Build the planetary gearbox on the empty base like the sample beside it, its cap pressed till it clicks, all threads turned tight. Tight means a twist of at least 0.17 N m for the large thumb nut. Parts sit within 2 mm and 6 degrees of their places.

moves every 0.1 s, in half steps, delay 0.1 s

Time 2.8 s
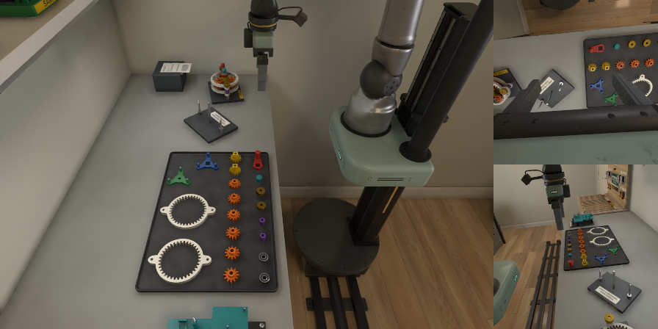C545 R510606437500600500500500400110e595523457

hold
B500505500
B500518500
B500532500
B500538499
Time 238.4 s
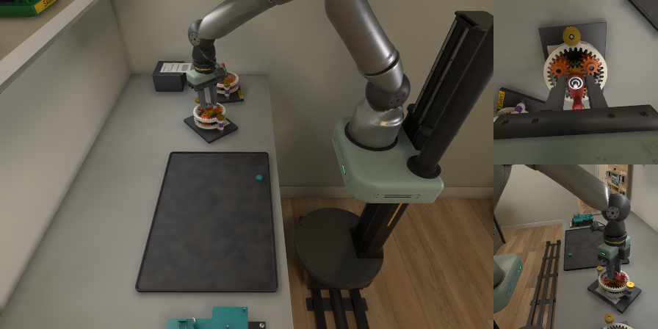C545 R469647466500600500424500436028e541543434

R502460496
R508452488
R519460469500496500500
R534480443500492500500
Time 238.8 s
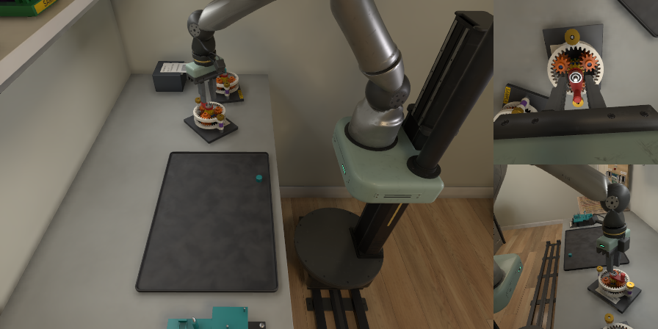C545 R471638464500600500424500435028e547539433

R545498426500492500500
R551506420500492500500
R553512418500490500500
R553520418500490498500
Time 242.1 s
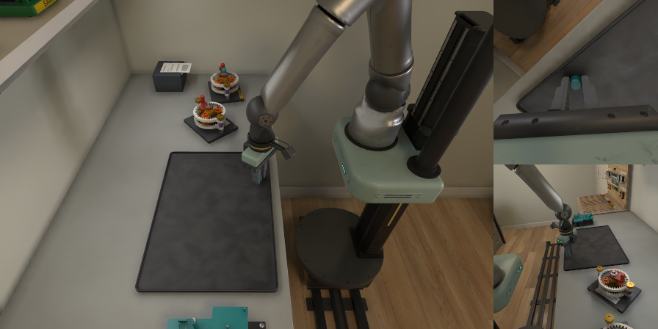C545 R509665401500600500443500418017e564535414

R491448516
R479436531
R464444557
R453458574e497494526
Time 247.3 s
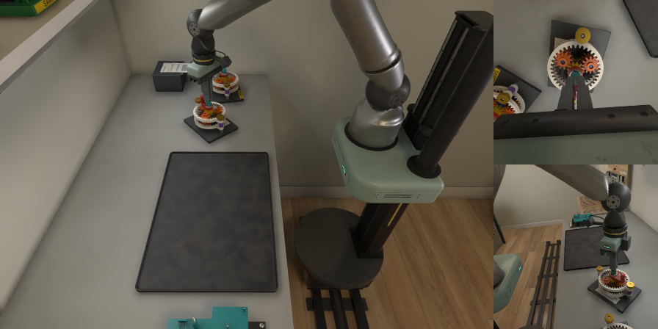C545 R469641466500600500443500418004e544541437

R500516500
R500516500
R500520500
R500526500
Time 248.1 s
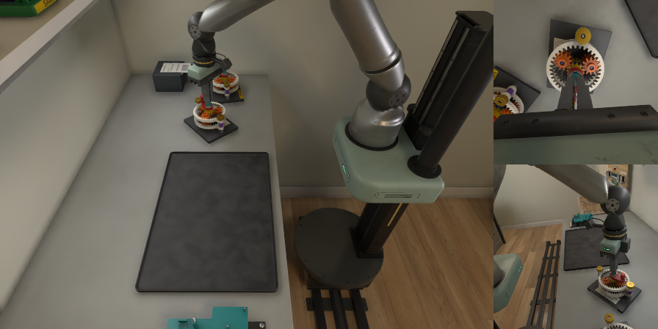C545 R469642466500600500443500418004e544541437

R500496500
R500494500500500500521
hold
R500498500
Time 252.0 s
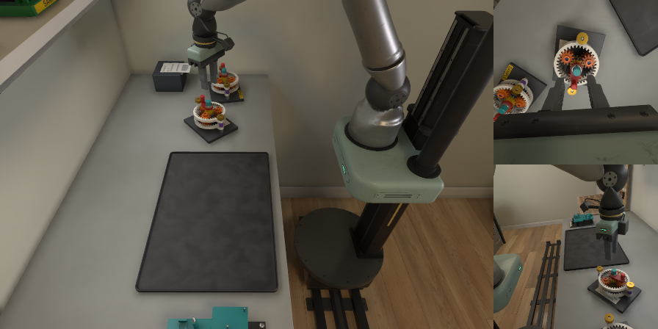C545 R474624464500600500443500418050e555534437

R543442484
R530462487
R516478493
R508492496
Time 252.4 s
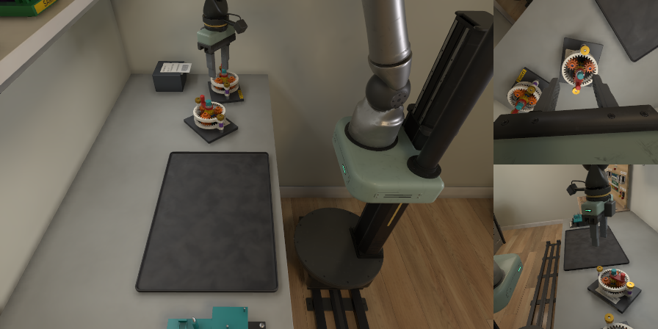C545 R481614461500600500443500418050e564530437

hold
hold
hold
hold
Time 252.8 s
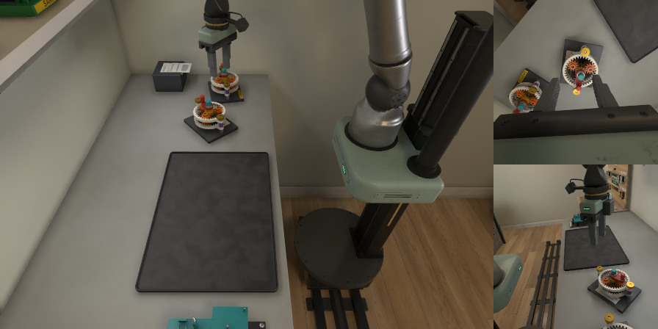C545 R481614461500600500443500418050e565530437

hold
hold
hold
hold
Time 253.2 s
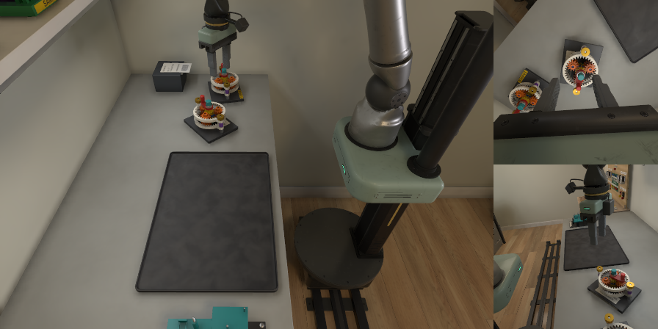C545 R481614461500600500443500418050e565530437

hold
hold
hold
hold
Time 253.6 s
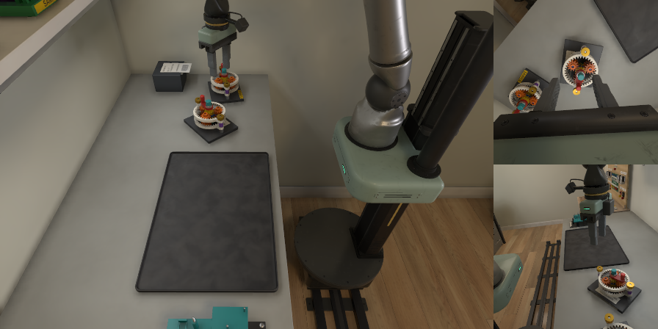C545 R481614461500600500443500418050e565530437

done
